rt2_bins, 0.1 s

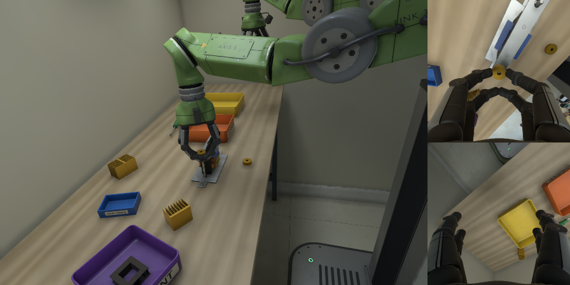R 408 -431 229, 0 0 -100, 55 84 0, 126, tips 18 -74 147, 18 74 147, -18 74 147, -18 -74 147. L 450 110 93, -4 7 -100, -88 -48 0, 18, tips 19 17 146, 18 -17 146, -18 -5 142, -18 6 142. Base. Camera 212 621 435, 32 -81 -49, -95 -31 -11

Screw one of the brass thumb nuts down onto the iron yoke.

0 128 128 128 128 128 128 0 128 128 128 128 128 128 128 128 128 128 128 128 131 128 128 127 128 83 248 128 128 128 128 128 128 128 128 128 128 128 128 128 128 128
